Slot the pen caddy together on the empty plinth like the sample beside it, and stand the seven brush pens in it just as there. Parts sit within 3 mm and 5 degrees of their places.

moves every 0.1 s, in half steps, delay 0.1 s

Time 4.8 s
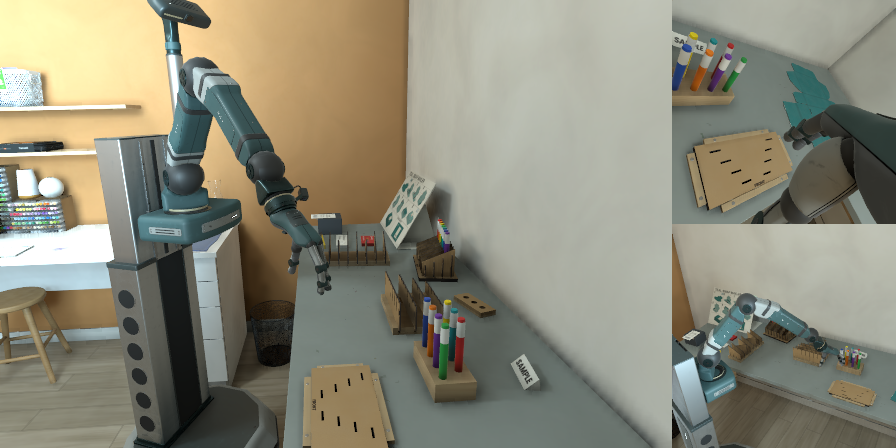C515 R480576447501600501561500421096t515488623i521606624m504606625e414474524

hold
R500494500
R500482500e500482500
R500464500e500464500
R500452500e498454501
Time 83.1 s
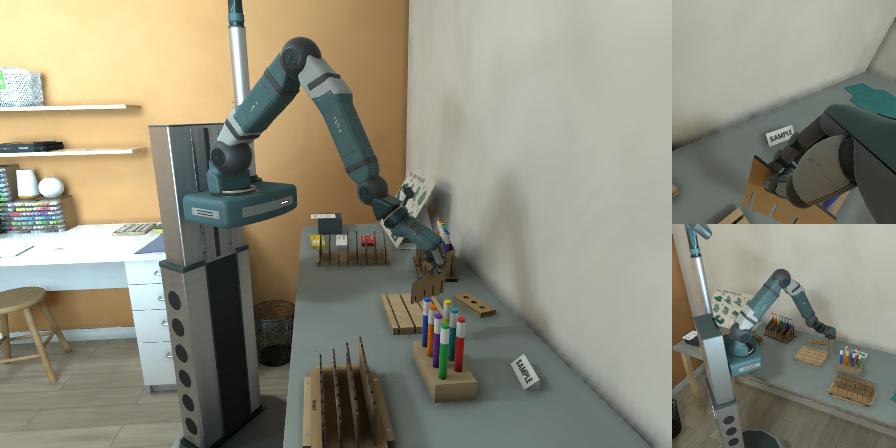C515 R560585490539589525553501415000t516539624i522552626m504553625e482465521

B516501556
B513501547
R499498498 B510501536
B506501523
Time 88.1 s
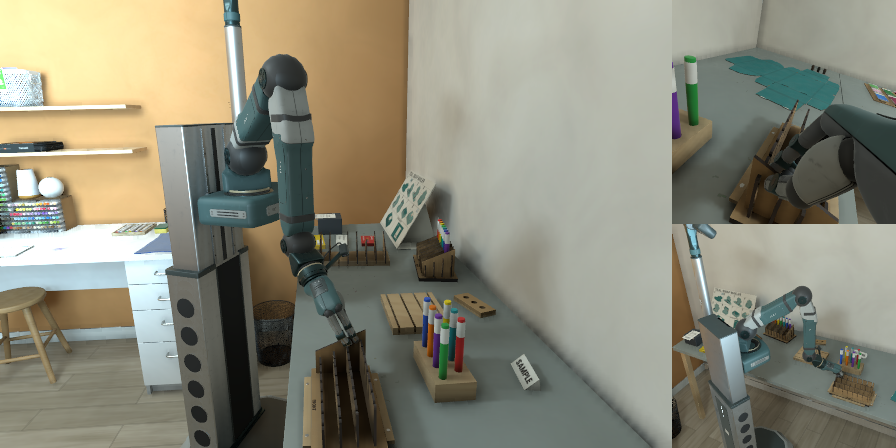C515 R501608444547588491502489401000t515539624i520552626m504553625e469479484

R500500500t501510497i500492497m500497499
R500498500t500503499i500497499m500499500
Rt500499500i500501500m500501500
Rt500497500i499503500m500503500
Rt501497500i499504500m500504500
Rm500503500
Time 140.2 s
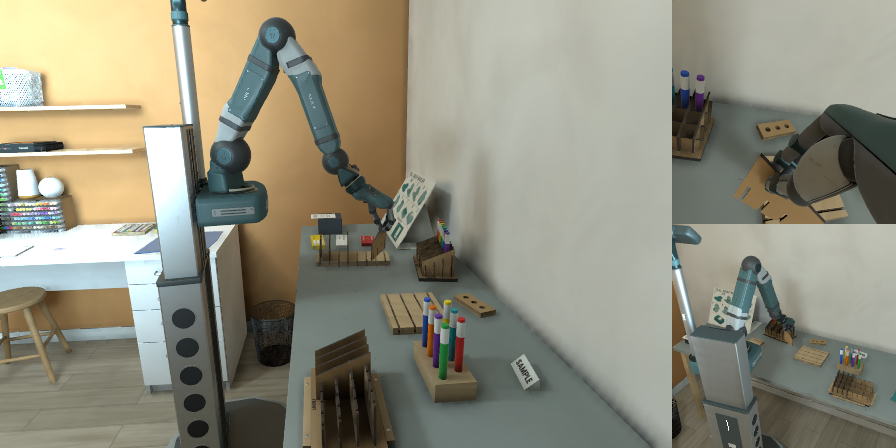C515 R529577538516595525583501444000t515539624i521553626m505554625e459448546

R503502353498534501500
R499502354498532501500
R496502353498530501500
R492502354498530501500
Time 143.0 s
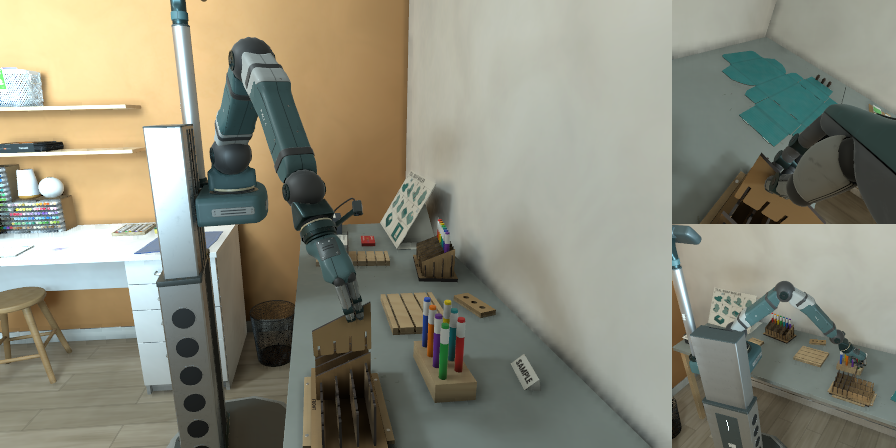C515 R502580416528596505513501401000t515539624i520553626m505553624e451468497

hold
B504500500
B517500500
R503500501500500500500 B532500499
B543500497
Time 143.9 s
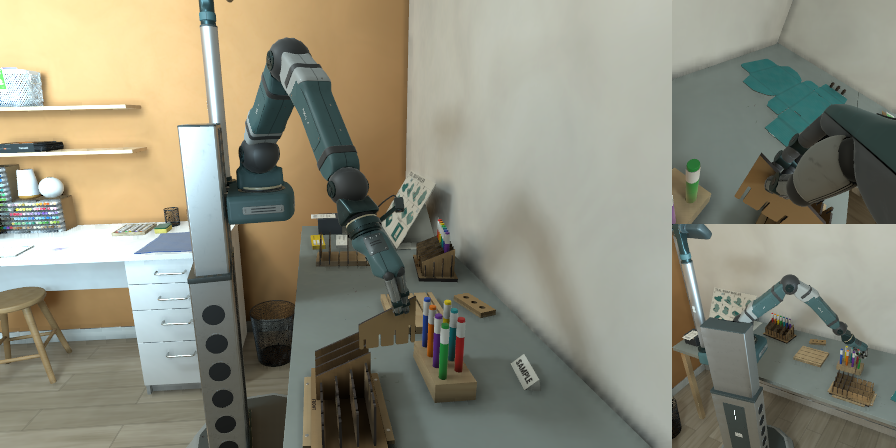C515 R526580421527596505513501401000t515539624i520553626m505553624e474468502

hold
hold
R503500501
hold
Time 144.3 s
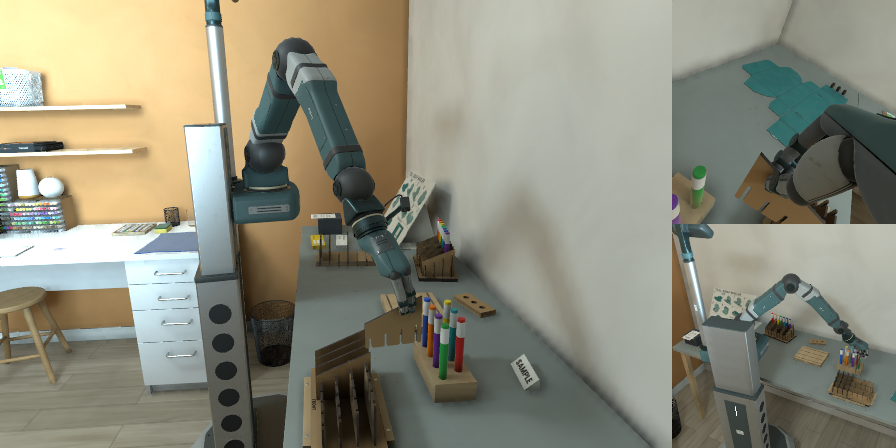C515 R525580421528596505512501401000t515539624i520553626m505553624e475468502

hold
hold
hold
R496500499
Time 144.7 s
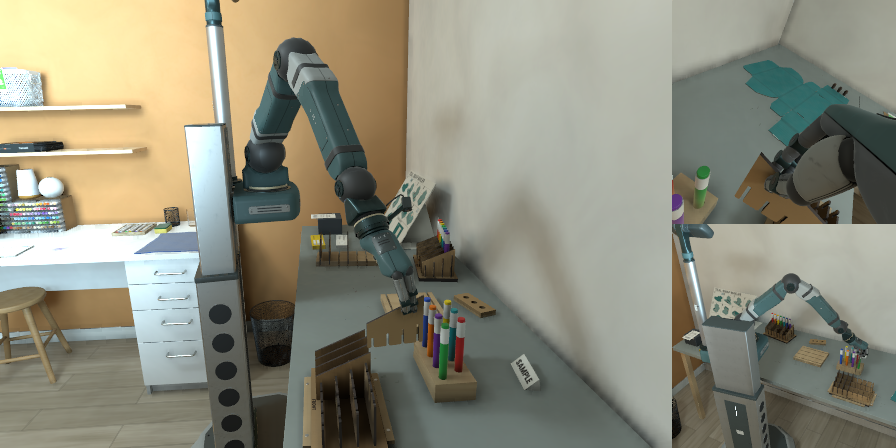C515 R526580421528596505513501401000t515539624i520553626m505553624e475468502

R473496494498502501500
R443494486494506500500
R412494481490510501500
R397500479490512503500
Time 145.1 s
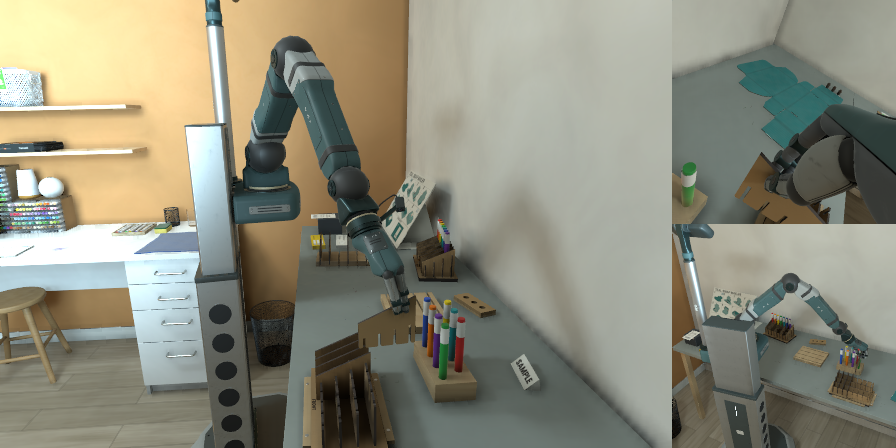C515 R518579419528596501510498400000t515539624i520553626m505553624e470466502

R419524483492508502500
R451546492494504502500
R480536496
R493512498
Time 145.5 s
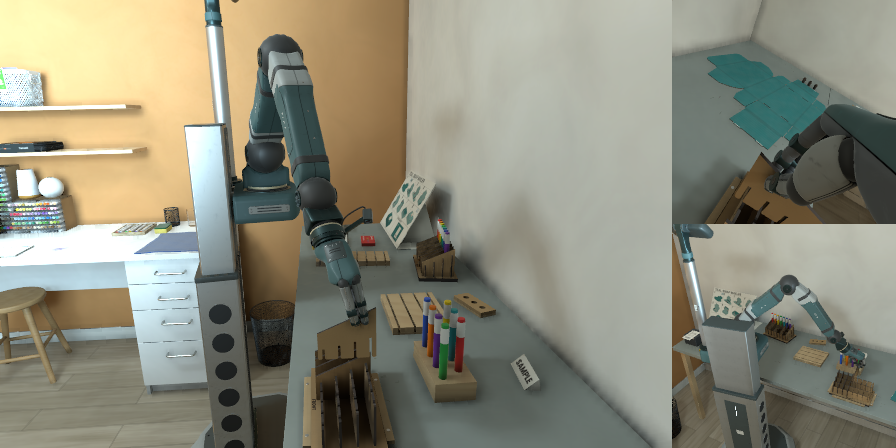C515 R503585416526596494504493400000t515539624i520553626m505553624e466468499

R496500499500500500500
hold
hold
hold
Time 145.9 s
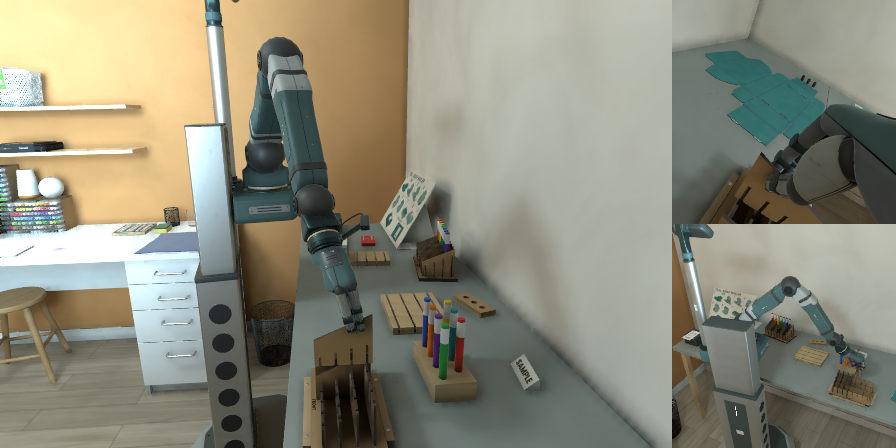C515 R503585416526596494504493400000t515539624i520553626m505553624e466468498

R502518499
R502538499499498503500
R502546499
R500544500
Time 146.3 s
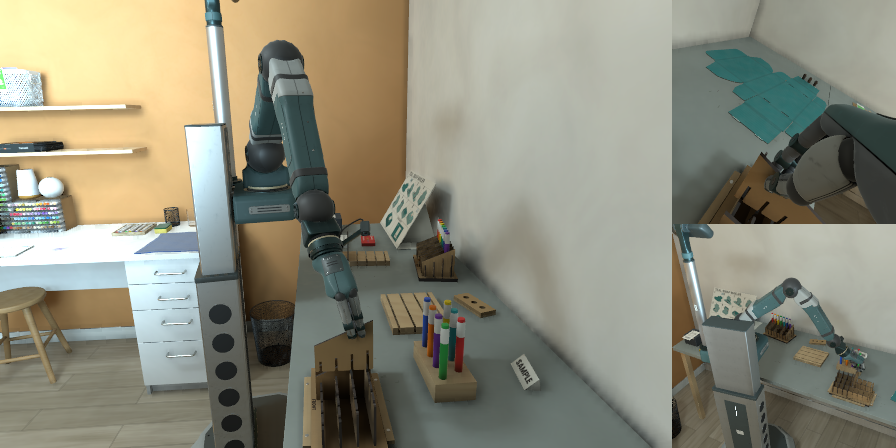C515 R503591416525597494505493400000t515539624i520553626m505553624e467472495

R501542502
R501542502
R500544500
R498542501
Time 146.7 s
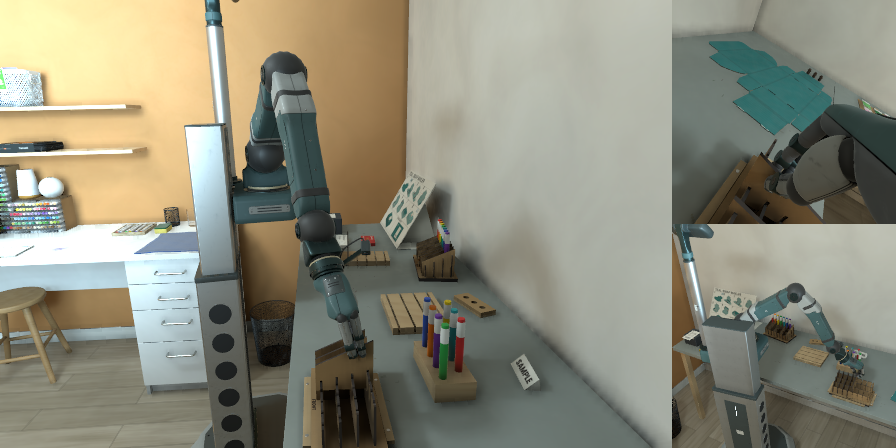C515 R503600416525597494505493400000t515539624i520553626m505553624e469479491

R498536501
R500530500
R500518500
hold
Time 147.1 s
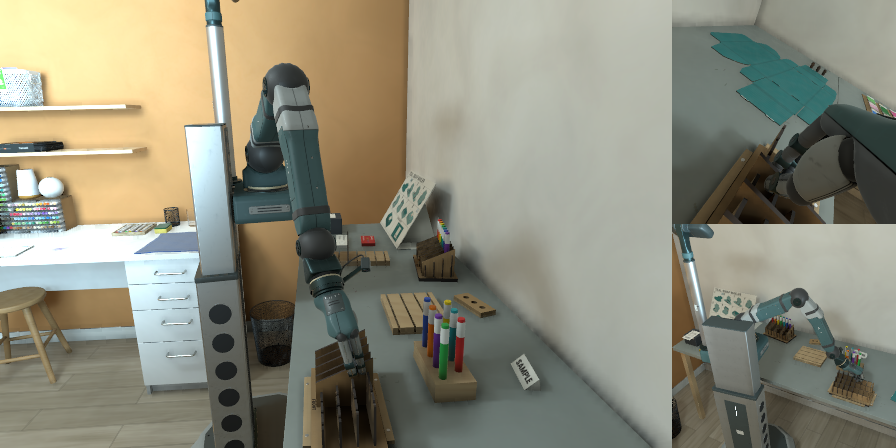C515 R503608416525597494505493400000t515539624i520553626m505553624e470484488

R500500500500500500500
hold
R500500500t503511496i500492497m500496498
Rt501504499i500497499m500499499
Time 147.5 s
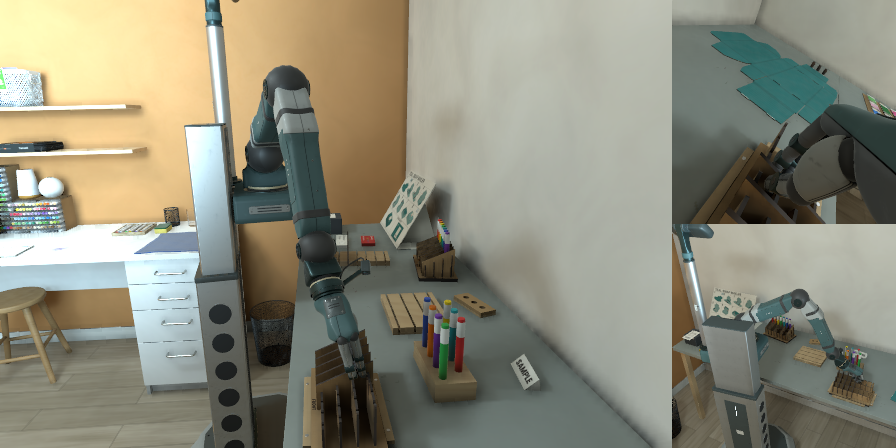C515 R503608416525597494505492400000t515539624i521553626m505554624e470484488

R500498500t500499500i500501500m500501500
Rt500497500i499503500m500503500
R500498500t500496500i500505500m500504500
Ri500503500
Rt500499500i500505500m500501501
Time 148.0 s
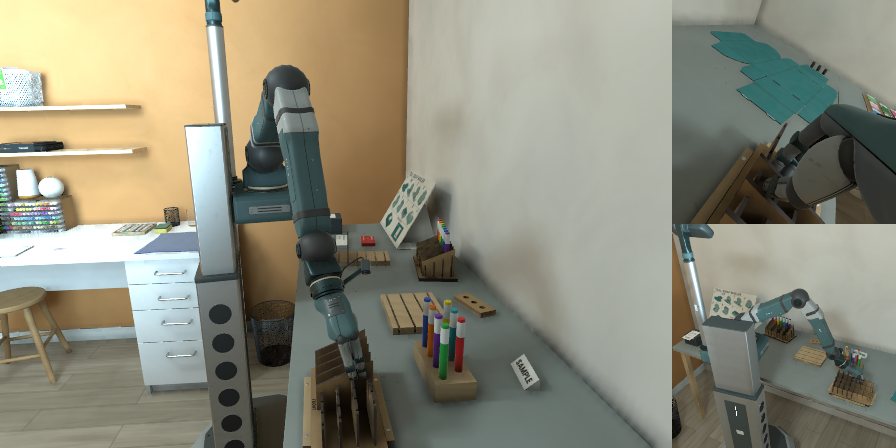C515 R503608416525597494505492400007t515535625i521557626m505557624e470483488

R500494500t500497500i500505500m500503501
R500468500m500503501
R504438505i500502499m500503500
R519412521500496500500
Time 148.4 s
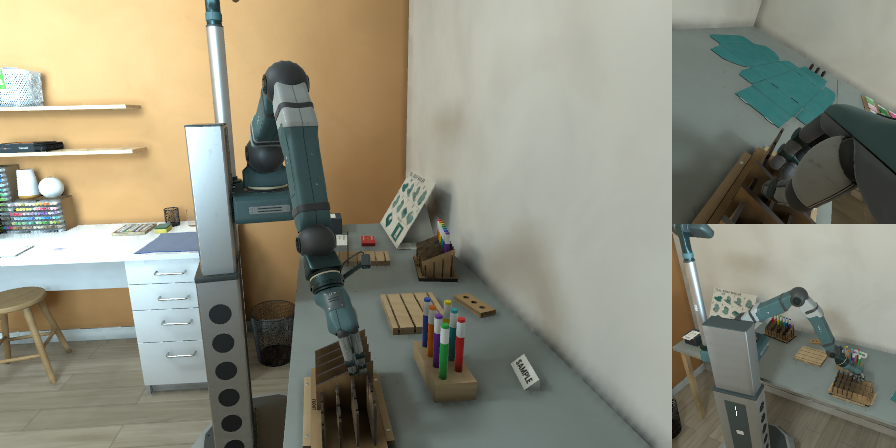C515 R503601416525597494505492400013t515532625i521562626m504560625e469478491

R543404543500490500500
R566432572501486497500m500501500
R581470592501482497500
R584492604501480497500
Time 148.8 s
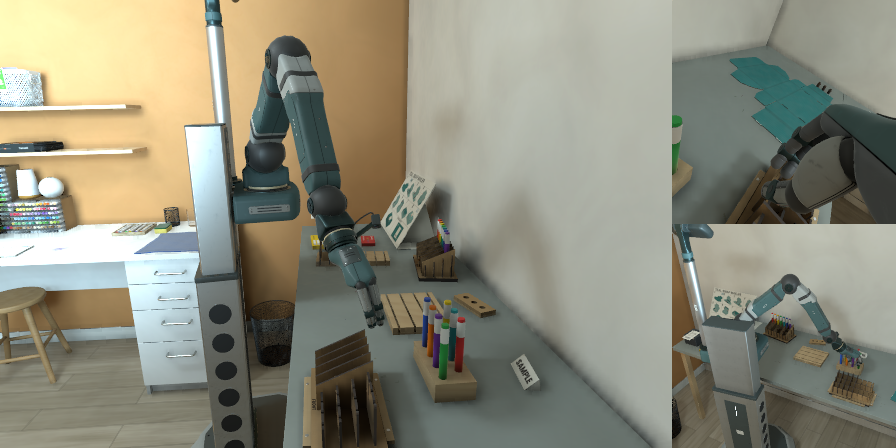C515 R516586430527596497515492401014t515532625i521562625m504561625e472465503

R582498611503480497500i501500500
R576500619503480497500
R571500622503478497500
R564500627503478497500
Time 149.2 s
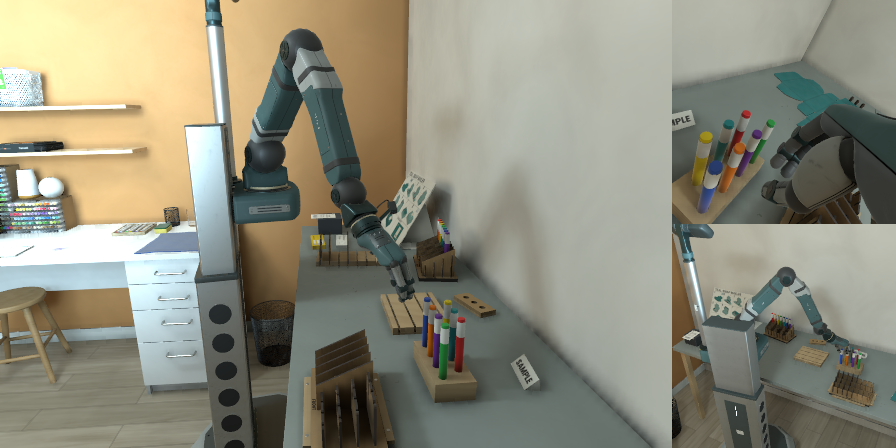C515 R532586455529596503531493405014t515532625i521562625m504562625e479461513

R557502629503478495500
R549502631503478495500
R542500636503476497500
R534500638503476497500
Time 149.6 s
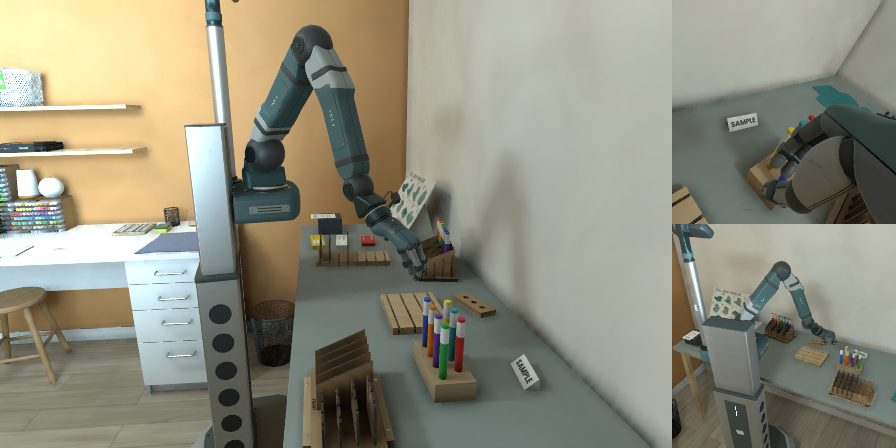C515 R541586483531595509546494411014t515532625i522562625m504562625e484457524

R530502639505474496500
R530502639505474496500
R532500639505472496500
R535500640506470498500
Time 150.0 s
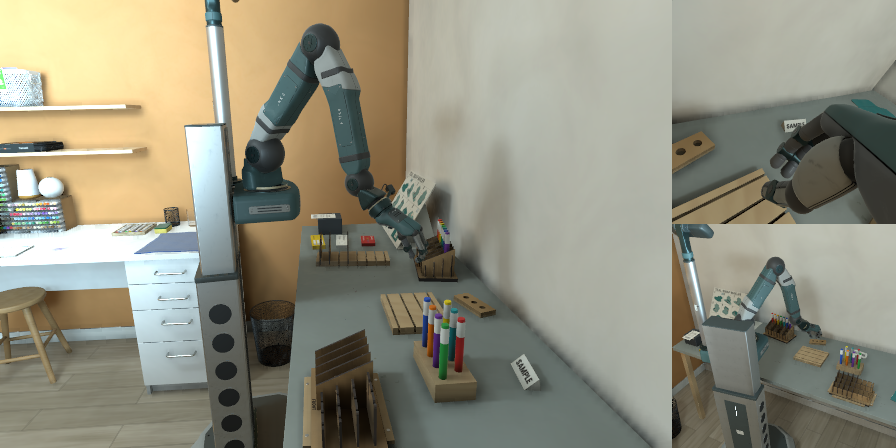C515 R547586513530594517562494422014t515532625i522562625m504562625e489455535

R537502639506470498500
R539502639508470498500
R539502639508470498500
R537500641506470498500
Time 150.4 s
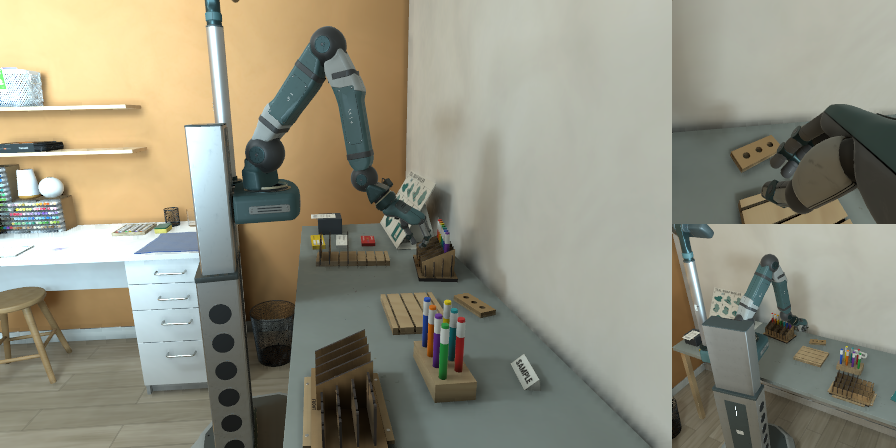C515 R555586541526593527578496437014t515532625i522562625m504562625e493455548

R536500642506470498500
R533500641506470498500
R529500642506472498500
R523500643506472498500
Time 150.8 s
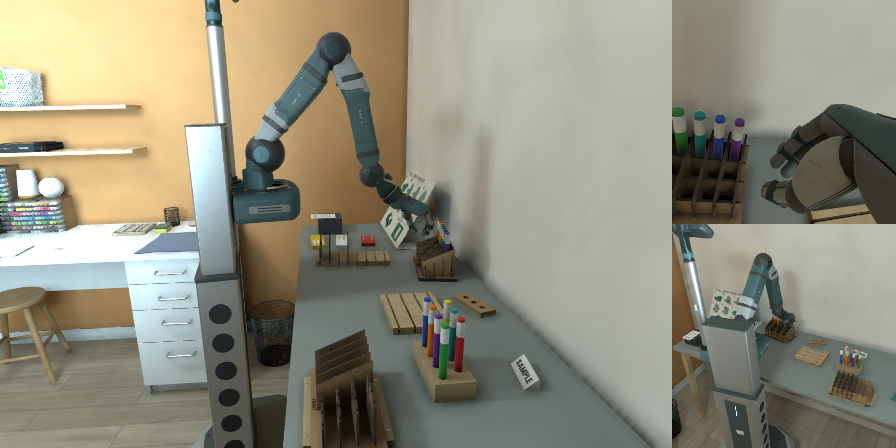C515 R561586571520591536590497456014t515532625i522562625m504562625e496456561

R515502644506472500500
R505500645506472500500
R496502644506474500500
R489514640506474500500
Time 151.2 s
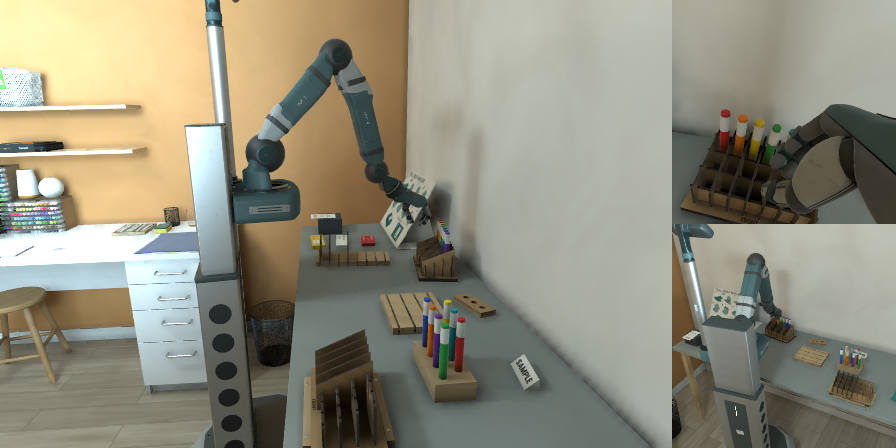C515 R562586601512590542597499475014t515532625i522562625m504562625e497458574

R483530629504476501500
R485550593504484501500
R489560552504492501500
R494542523502496499500
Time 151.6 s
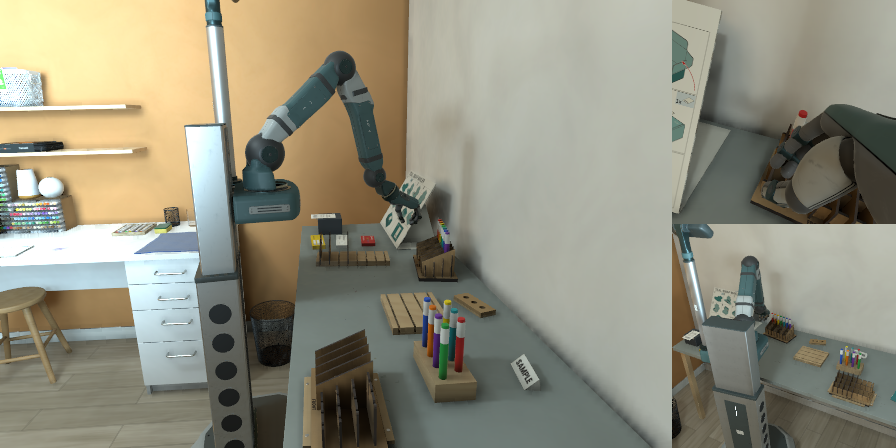C515 R559595620506589546599500487014t515532625i522562625m504562625e502467585

hold
hold
hold
hold
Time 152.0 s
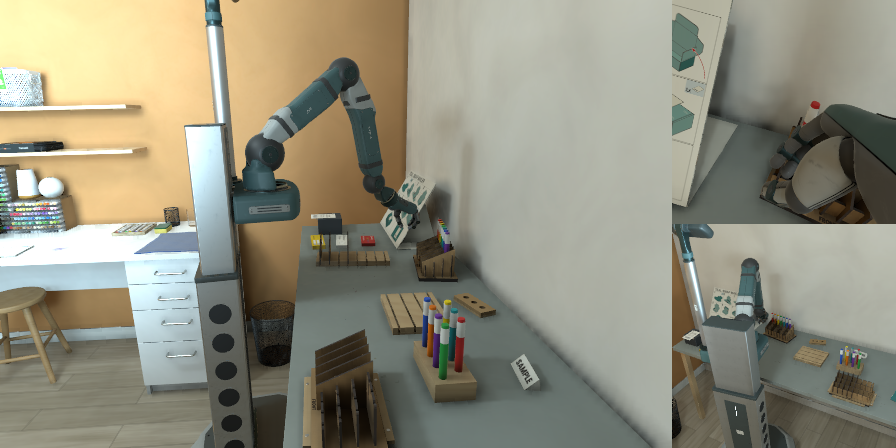C515 R559597621506589546599500488014t515532625i522562625m504562625e503468586

hold
R502500499
hold
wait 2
B496500501
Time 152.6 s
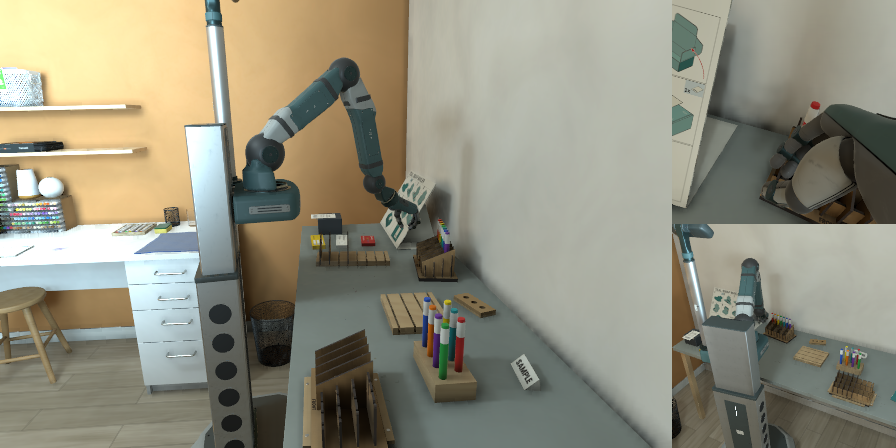C515 R559597621506589546599500488014t515532625i522562625m504562625e503468586

B486500506
R498498501 B472500514
B458499521
B448499526
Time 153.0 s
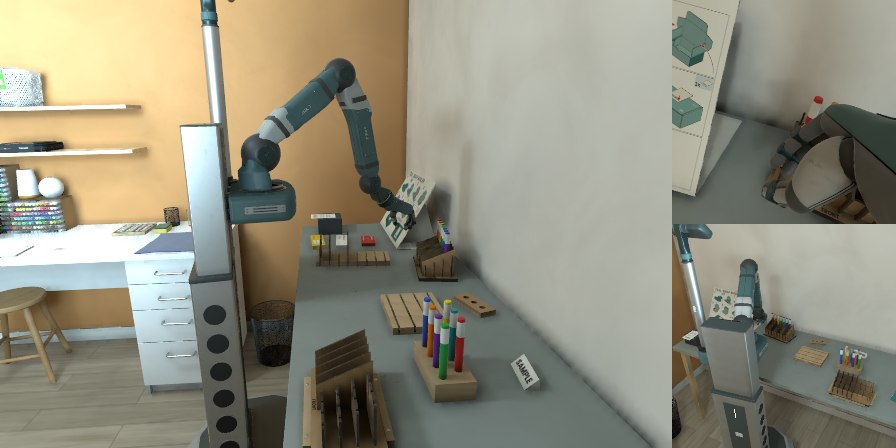C515 R550598623504589546600500491014t515532625i522562625m504562625e491468587

R497498499 B443499526
B443499526
B448499525
B457499521
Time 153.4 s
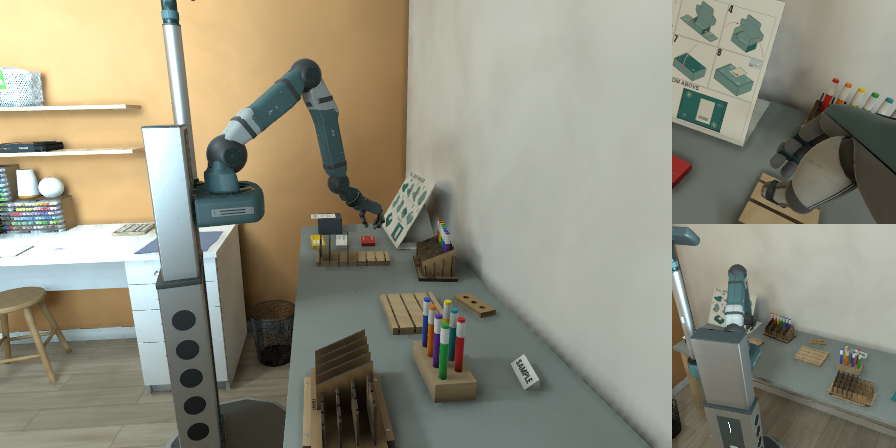C515 R520597626501589546600500499014t515532625i522562625m504562625e465468586

B468499515
B483499508
R504502501
hold
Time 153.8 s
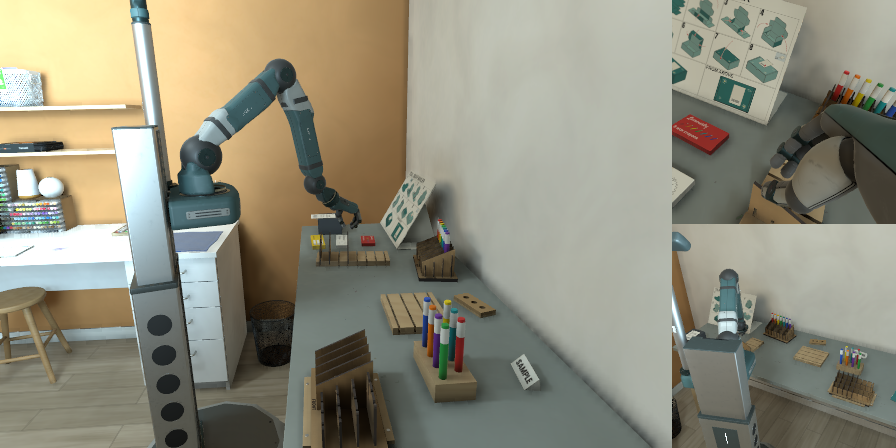C515 R505597627499589546600499503014t515532625i522562625m504562625e455468585

hold
hold
hold
hold
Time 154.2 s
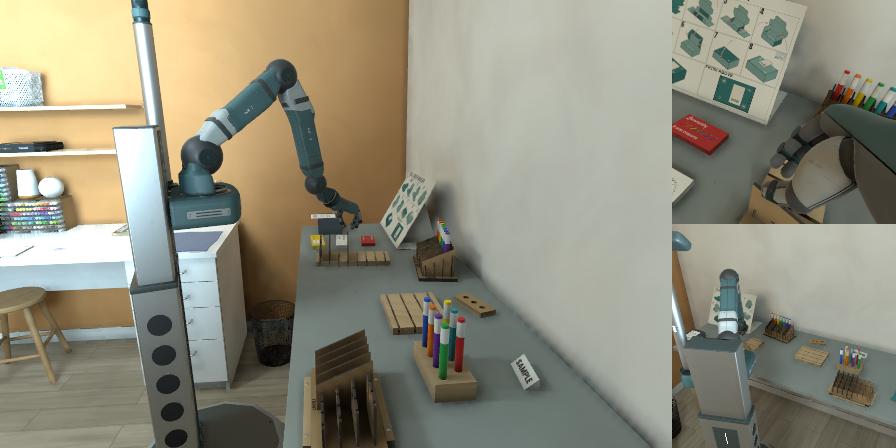C515 R506597628499589546600500503014t515532625i522562625m504562625e456468585

hold
hold
R499524496 B500500500
R498548494498498501500
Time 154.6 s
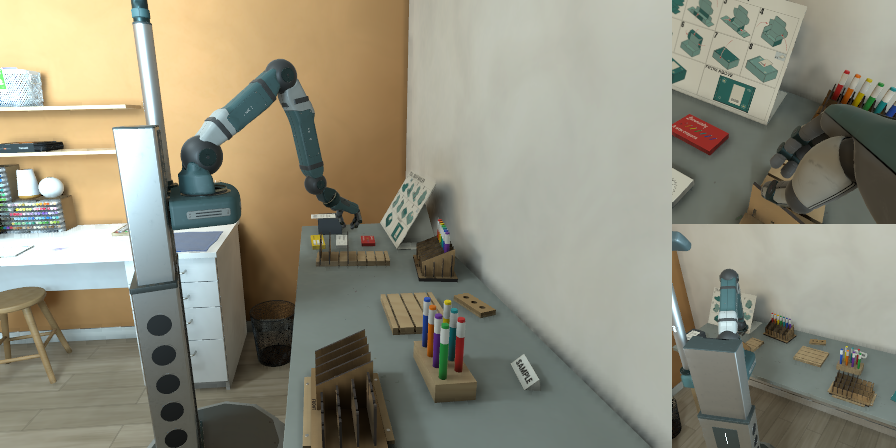C515 R506598627499589546600500503014t515532625i522562625m504562625e457470585

R499554496
R499544498t500506500i500496500m500496500
R499526498500500500500
R499510498t500506500i500496500m500496500
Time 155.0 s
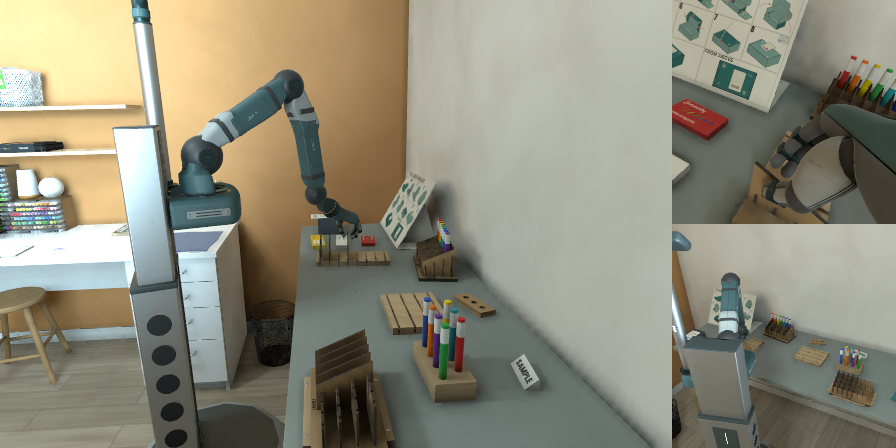C515 R506608627499589545600500503010t515534625i522560625m504560625e461477588

Rt500505500i500495500m500496500
Rt500505500m500496500
Rt500505500i500495500m500495500
Rt500501499i499500500m500495500
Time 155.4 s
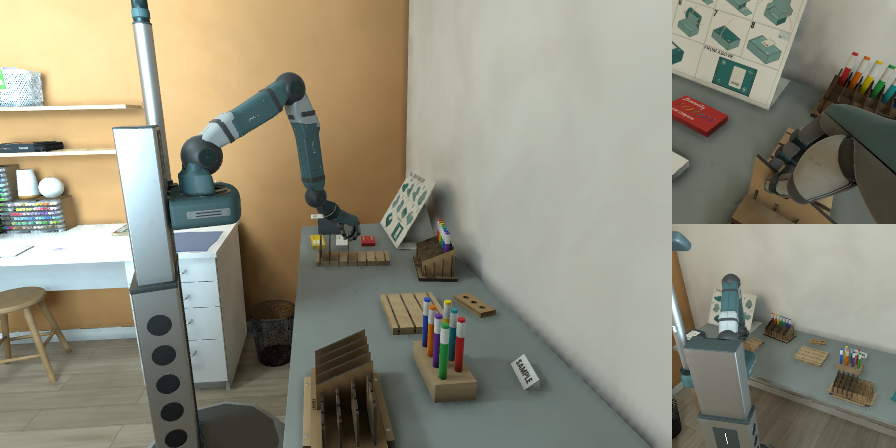C515 R506609627499589545600500503001t515539625i522556626m504555625e461477588

Rt500506498i499497499m500500499
R500502500t501511496i499495497m500499498
Rt501513496i500494498
Ri500494498m500498499
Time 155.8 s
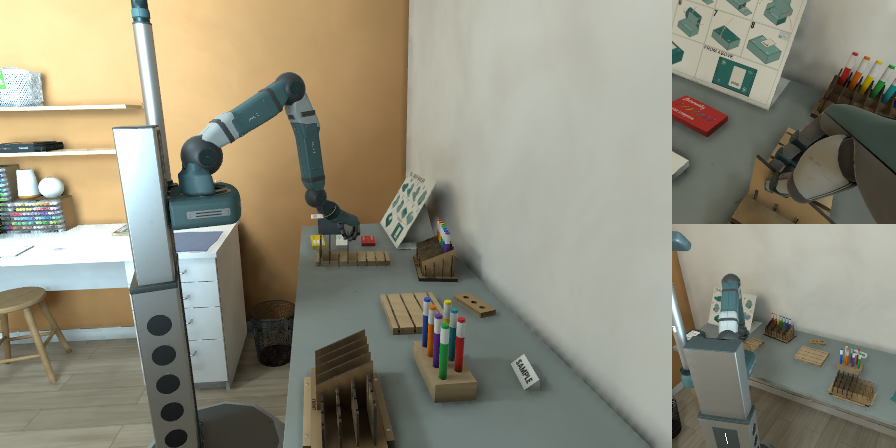C515 R506609627499589545600500503000t515540625i521556625m504555625e461478588

R501478497t501514495i499491497m500496498
R501442496t501514495i499489496m500495498
R505408482500504500500
R513388460500510500500t501515494
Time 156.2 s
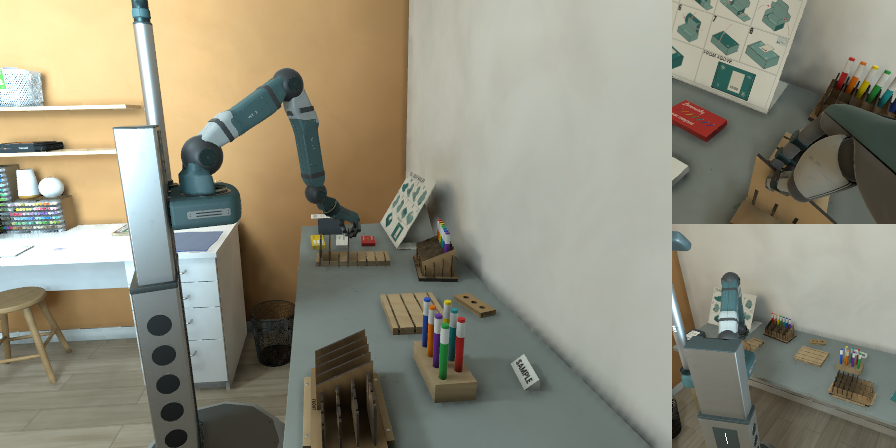C515 R506601626499589545600500502000t515541625i521555625m504555625e456468584

R524394434500516500500
R530414407500522500500
R531442384498526501500
R527470370498528501500
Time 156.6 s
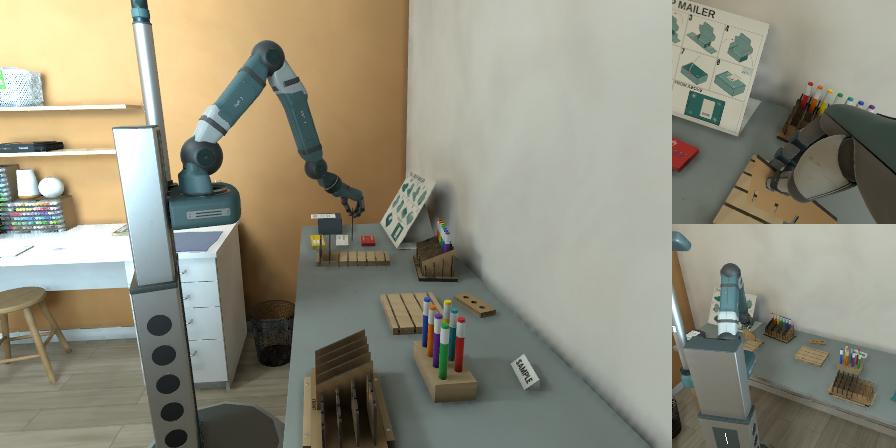C515 R511580609505589545599500489000t515541624i521555625m504556625e446453569

R521490364500530500500
R514498357500532500500
R508500355498534501500
R503502355498534501500
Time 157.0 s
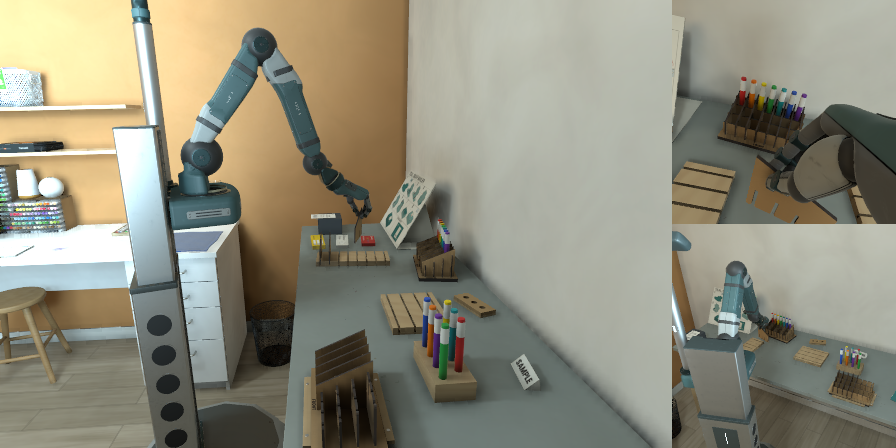C515 R515577581515589543594500466000t515541624i521555625m504556625e444450557

R503502355497534499500
R503502355497534499500
R505502354498534501500
R509502353498534501500
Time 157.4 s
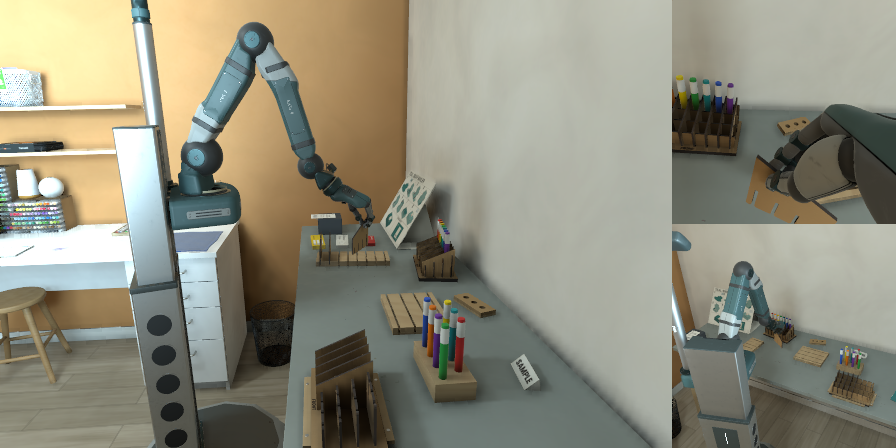C515 R516577551526589537583500444000t515541624i521555625m504556625e444450545

R509502353498534501500
R509504353498532501500
R511502352498530501500
R511502352498530501500
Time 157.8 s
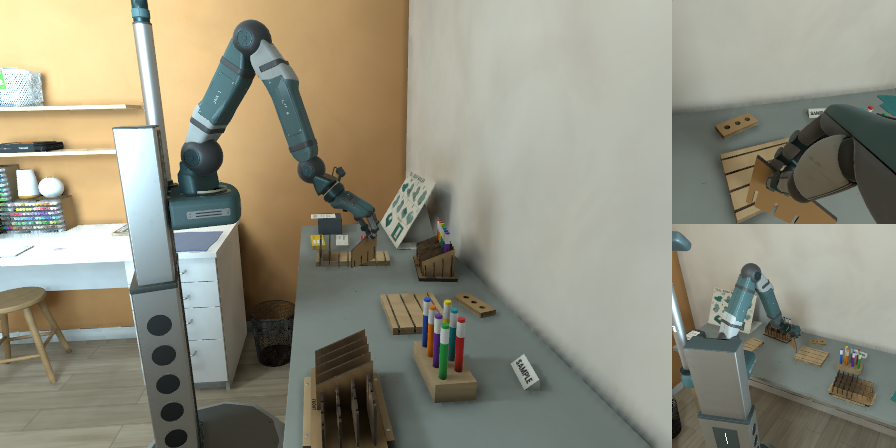C515 R519577520533590529567500425000t515541624i521555625m504556625e445452534

R507502353498528501500
R505502354497528499500
R503502353497526499500
R499502354498524501500
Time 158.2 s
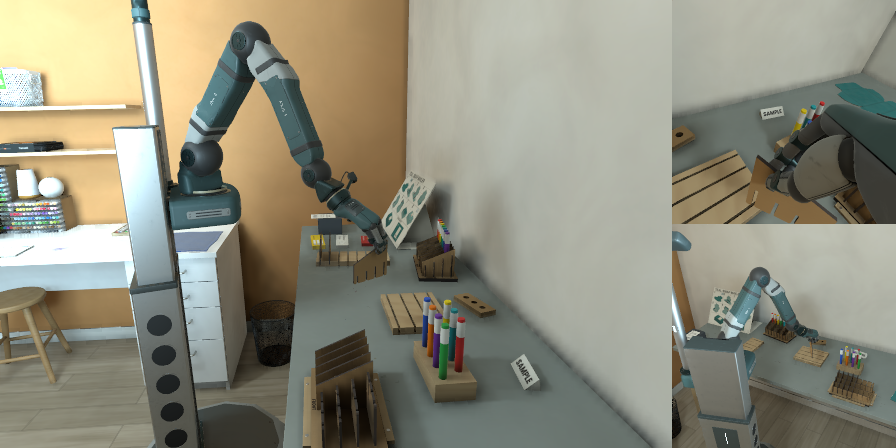C515 R521577490539590522550500413000t515541624i521555625m504556625e445456522

R493500356498524501500
R486500354498524501500t502514495m500494497
R478502354498524501500
R471504358500524500500
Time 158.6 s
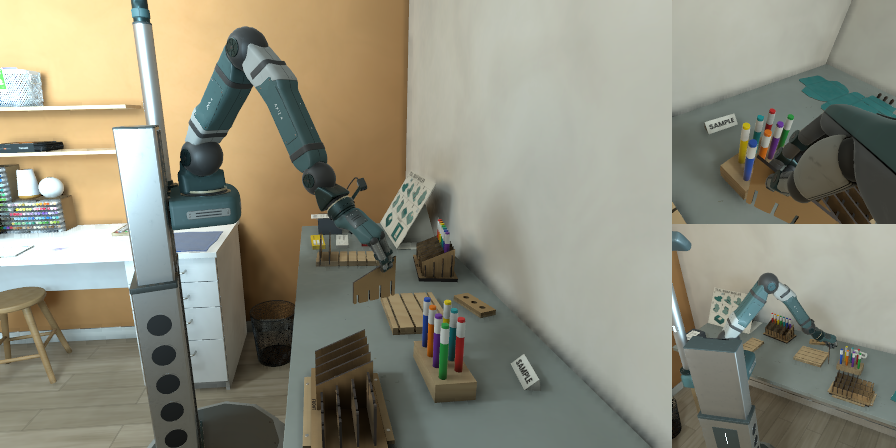C515 R520577459541590514534500406000t515541624i521555625m504555625e445461511

R463502359498522501500
R457502362498522501500
R450504365497522499500
R445510368497520499500
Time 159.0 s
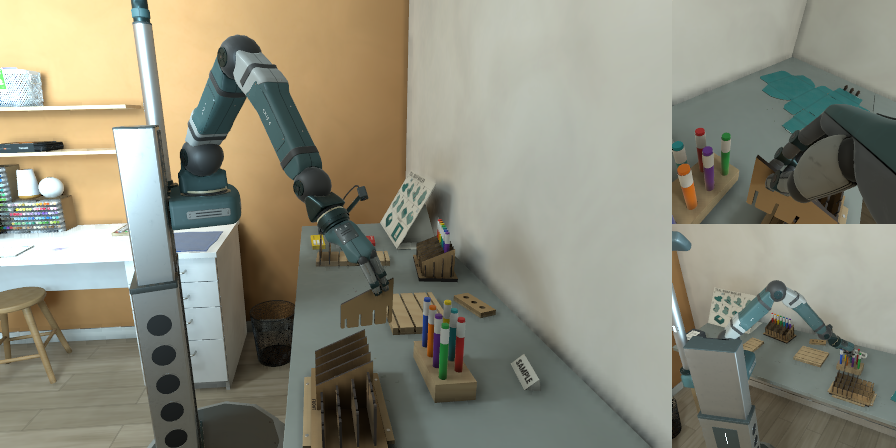C515 R513577430543590508518500402000t515541624i521555625m504555625e442468499

R449524390498518501500
R463544428500512500500
R478544463
R489524485
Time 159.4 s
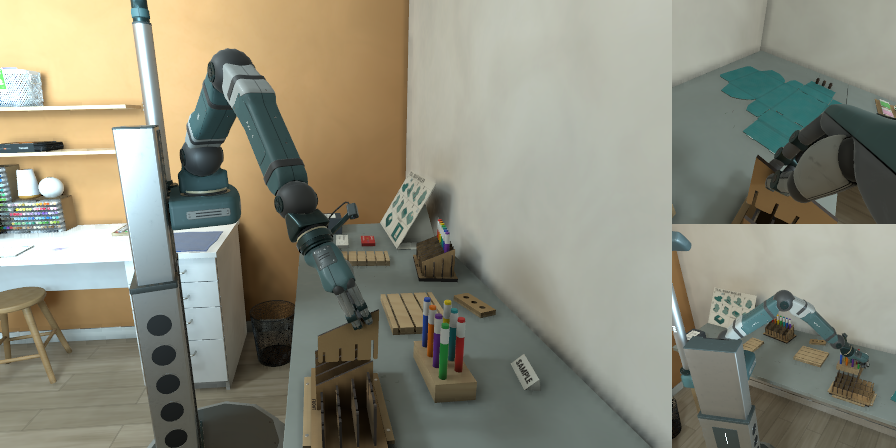C515 R504583410543590503507500400000t515541624i521555625m504555625e441477490

hold
hold
R500500500500500500500
R500508500497500499500
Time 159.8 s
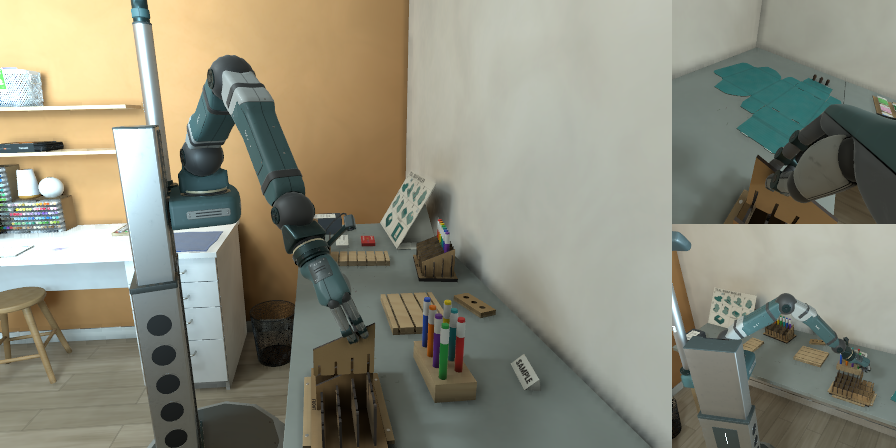C515 R503585409543590502507499400000t515541624i521555625m504555625e441478489

R499522503494502495500
R497536503494502494500
R499542503
R500546500
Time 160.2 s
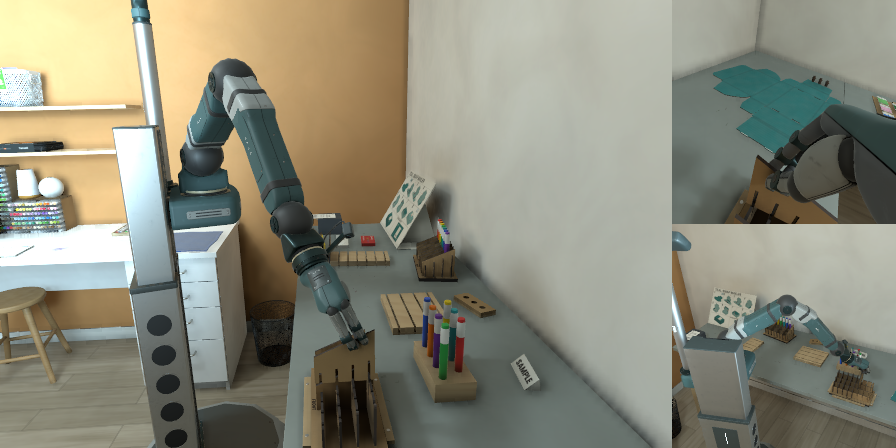C515 R503590409546589499506495400000t515541624i521555625m504555625e442482487

R500546500
R500546500
R500544500
R500542500
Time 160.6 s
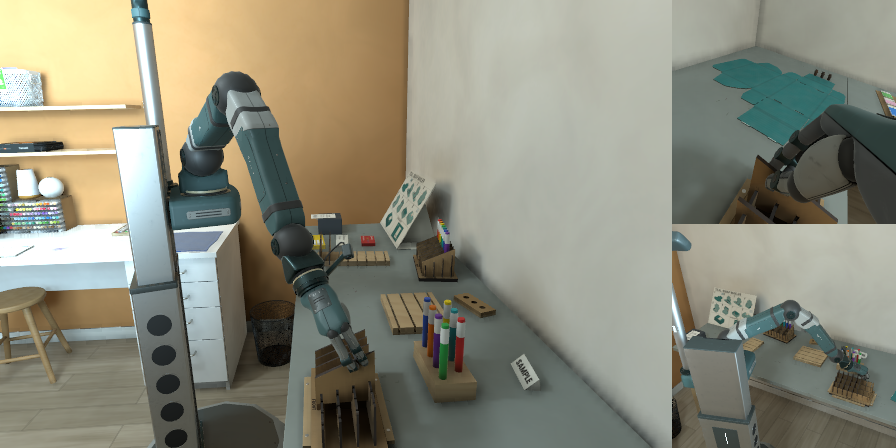C515 R503601409546589499506495400000t515541624i521555625m504555625e444489484

R500536500
R498526501
R498512501
hold
